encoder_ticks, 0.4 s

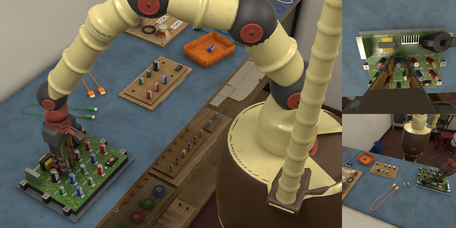R joints -21 36 29 80 -1 35 29, 615 225 816, 0 -1 -100, -12 -99 1, 28. Torso joints 245. Camera -86 982 1961, 31 -66 -69, -90 -44 1
1807,2460,2379,2958,2041,2443,2375,28,245

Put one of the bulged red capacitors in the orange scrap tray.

1813,2404,2364,2985,2042,2486,2368,28,245
